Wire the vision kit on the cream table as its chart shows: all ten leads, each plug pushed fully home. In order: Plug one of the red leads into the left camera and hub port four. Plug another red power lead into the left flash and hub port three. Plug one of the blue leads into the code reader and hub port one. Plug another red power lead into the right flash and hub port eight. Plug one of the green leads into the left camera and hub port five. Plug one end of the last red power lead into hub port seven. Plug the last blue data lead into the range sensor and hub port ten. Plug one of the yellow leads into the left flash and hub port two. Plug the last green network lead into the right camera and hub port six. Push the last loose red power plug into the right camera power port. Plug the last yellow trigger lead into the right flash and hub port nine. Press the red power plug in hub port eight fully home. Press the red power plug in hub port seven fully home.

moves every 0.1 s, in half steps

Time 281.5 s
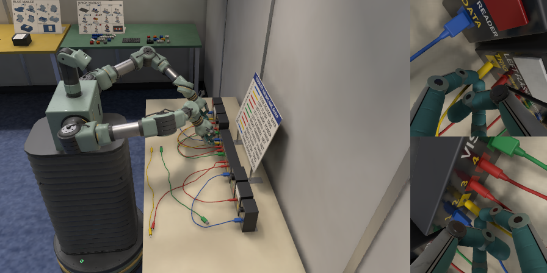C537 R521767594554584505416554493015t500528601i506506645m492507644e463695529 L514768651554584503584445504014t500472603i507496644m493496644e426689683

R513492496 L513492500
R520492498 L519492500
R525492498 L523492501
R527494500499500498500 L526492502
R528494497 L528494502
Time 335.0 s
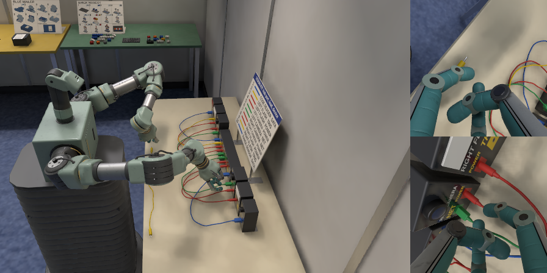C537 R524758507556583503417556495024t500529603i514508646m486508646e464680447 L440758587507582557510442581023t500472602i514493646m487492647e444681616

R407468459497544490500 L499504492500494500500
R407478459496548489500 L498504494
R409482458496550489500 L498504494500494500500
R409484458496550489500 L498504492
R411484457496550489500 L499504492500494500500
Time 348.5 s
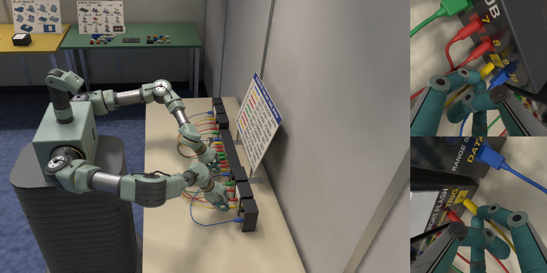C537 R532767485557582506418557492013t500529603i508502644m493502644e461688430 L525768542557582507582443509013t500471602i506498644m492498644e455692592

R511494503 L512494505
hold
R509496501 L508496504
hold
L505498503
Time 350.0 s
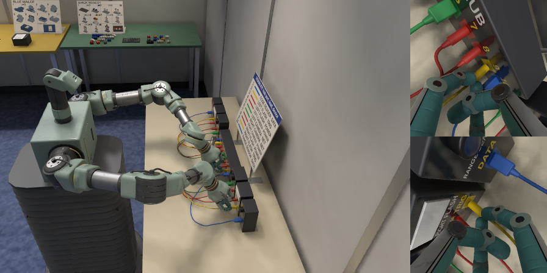C537 R535766485556583506418556492019t500529603i508508646m493509645e462688433 L529766542555583507583444509018t500472601i507492645m491491646e455694590

R522494503i489490493m510490493 Lm511510493
hold
Rt500500499i490490493
Rt500499498
hold
R511498501 L510500505
R504500501 L503502503
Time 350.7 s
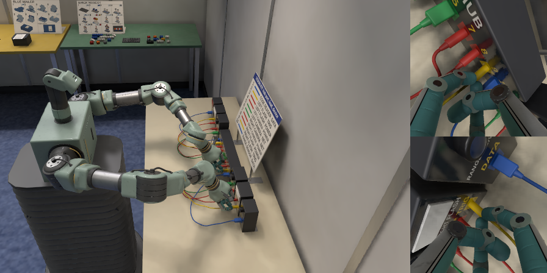C537 R536766485556583506417556492018t500528601i508509646m493510646e462688434 L529767542555583506583445509018t500472602i507492645m491491646e455694590

R497502499 L497504503
R492504501 L492504502
R491502499 L492504502
R494500500 L494502502
Rt500501502
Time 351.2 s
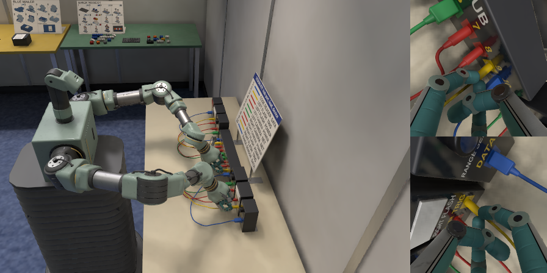C537 R535767485556582506418557492014t500527601i508503644m492504645e462688432 L528768542556583507582444509014t500472602i507497644m491497645e455694591

Rt500501500
Rt500500499i489496494m511496494 Lt500500499
Ri488495493 Lt500500498
Ri487495492 Li506496500m495497499
Rt500500501 Li509495499m492495499
hold
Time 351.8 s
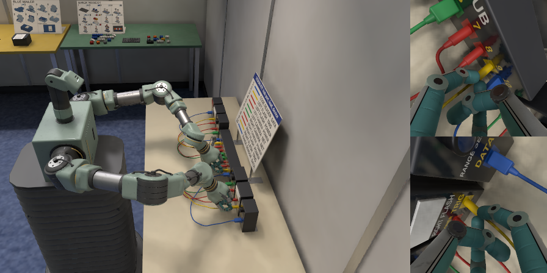C537 R535768485556582506418557492013t500528600i508502644m492503644e462688432 L528768542556583507582443509017t500472600i510496643m489496643e455693591

Lt500500501i509495502m492495501
Lt500500502i502497503m499498502
Li499499503m502499502
Li496500502m503500502
Li496501502m503501501
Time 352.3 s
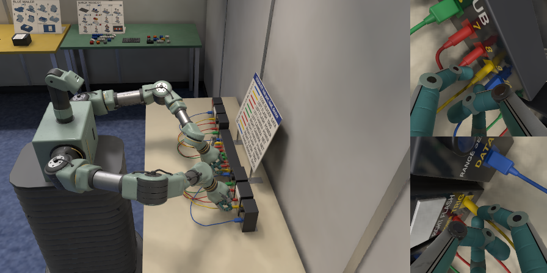C537 R535768485557582506418557492013t500528601i508502644m492503644e462688432 L528768542556582507582443509026t500472602i515492646m485492646e455693591

Li498500501
hold
hold
Ri509505499m491505499
hold
Rt500500501
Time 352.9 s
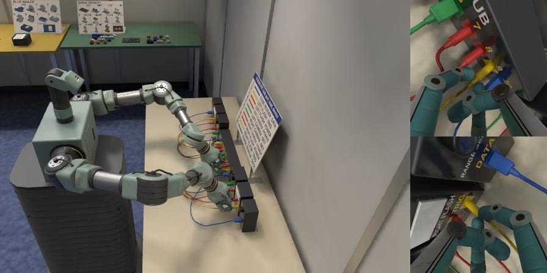C537 R535767485557582506418557492019t500528601i511504643m488505643e462688432 L528768542556582507582443509023t500472602i513492647m486493646e455693591

Ri506504502m494504502
Ri500502503m500501503
Ri498501503m502500503
Rt500500499
Rt500500498
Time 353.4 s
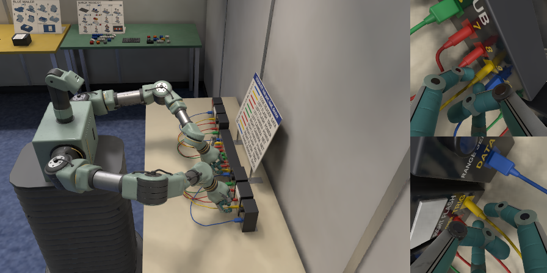C537 R535767485557582506418557492026t500528602i515508646m485508646e462688432 L528768542556582507582443509023t500472602i513492647m487493646e455693591

Rm502500500
Rm501500500 Lm500500501
Rt500500501
hold
Rt500500502
hold
R492488501t500469538i503502500m496502500 L492488501t500531537i504498499m497498499
R483472499t500450542i511507500m489506500 L483472499t500549542i511494499m489493499
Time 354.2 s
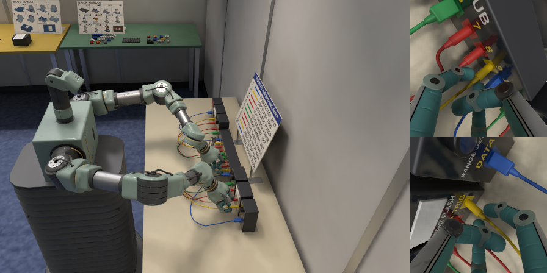C537 R535767485557582506418557492022t500525609i514508646m486508647e462688432 L528768542556582507582443509021t500475609i513492647m486492647e455693591

R470450497t500442537i518511500m482510500 L470448499t500559537i518490500m482489500
R458428493t500457514m484509500 L456428501t500542514i517490500m483490500
R445412486t500477504 L443410506t500524504
R434398477m495503500e454430456 L430400510m495497500
R427392469i502501500 L420392518i502499500
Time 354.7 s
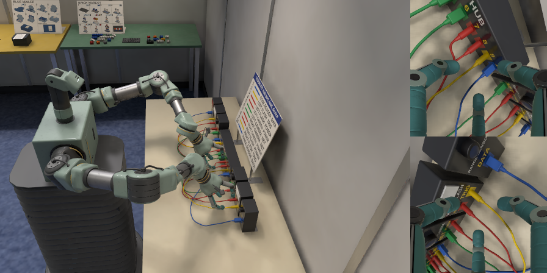C537 R526752482557582506419558492058t500463646i532519646m468518647e456679426 L519753543557582507582443509059t500537646i532481646m468481646e452683596

R423390464e439438440 L414390521
R424396461e439458436 L416394525
R429402462 L421404523
R436414466 L431416522e457434531
R445424472 L440426517
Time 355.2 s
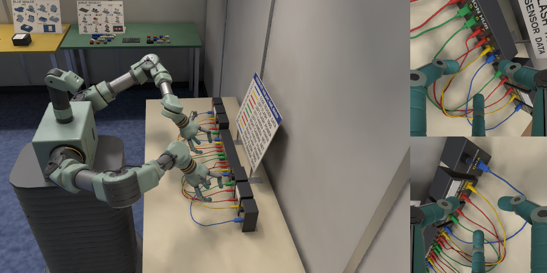C537 R512733475557582506419558492059t500463646i532519646m468518647e444669414 L504734547557582507582443509059t500538646i532481646m467481647e443667604

R455438477 L451436516
R463448483 L460448513
R473462488 L470462510
hold
hold
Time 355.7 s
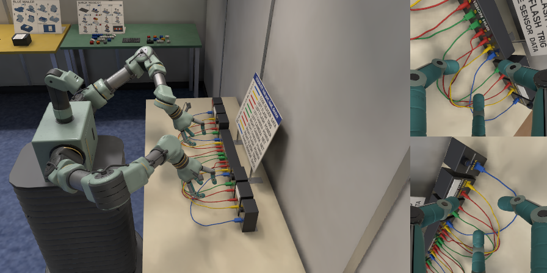C537 R506725471557582506418557492059t500463646i532519646m468518647e437665409 L497725549556582507582443509059t500538646i533481646m467481647e438659608

hold
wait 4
R497496503
hold
hold
Lt500484501i491505502m509505502
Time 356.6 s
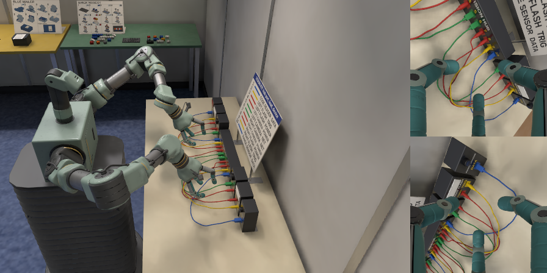C537 R506725472557582506418557492059t500463646i532519646m468518647e437664409 L497725549556582507582443509059t500538646i532481646m467481647e437659608

R498496501 Lt500483501i492505503m508505503
Lt500474492i491505502m509505502
Lt500468481i488507500m512507500
Lt500469479i487508498m514508498
Lt500476482i489507497
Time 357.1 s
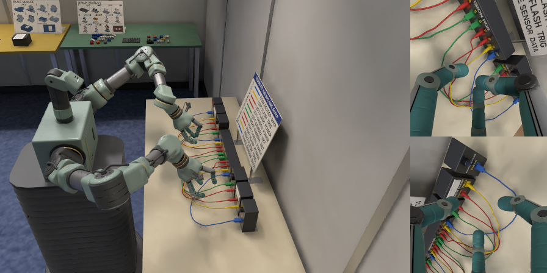C537 R506725471557582506418557492059t500463646i532519646m468518647e437664409 L497725549556582507582443509019t500504636i521488649m479488649e437659608

Lt500482485i493504498m507504498
Lt500484485
Lt500485482
Lt500490484
hold
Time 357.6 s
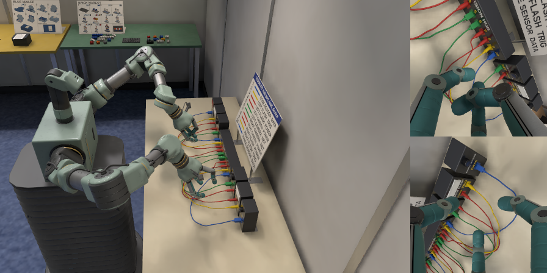C537 R506725471557582506418557492059t500463646i532519646m468518647e437664409 L497725549556582507582443509020t500473607i512493647m488493647e437659608

hold
L507512502
L517528501
L530550501
L540566500499500498500
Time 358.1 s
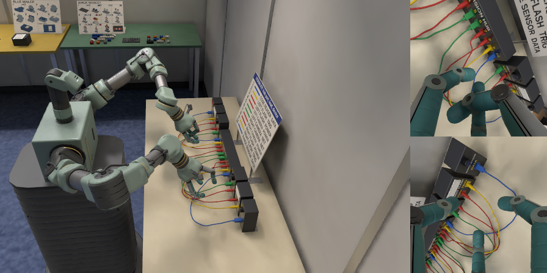C537 R506725471557582506418557492059t500463646i532519646m468518647e437664409 L499729549556582507582443509021t500471602i512493646m488493647e439661607

L551582500
L556594499
L561600499
L561600499t500500499
L559590500
